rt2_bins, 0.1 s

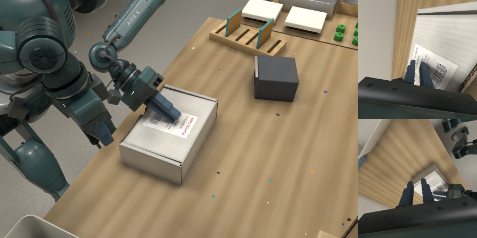R 448 -199 202, 15 19 -97, -91 40 -6, 20. L 479 -3 96, 82 9 -56, -56 -5 -83, 12. Base. Camera 777 -486 660, -35 61 -71, 87 50 0

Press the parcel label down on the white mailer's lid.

0 128 128 128 128 128 128 210 128 128 133 128 128 128 222 128 128 128
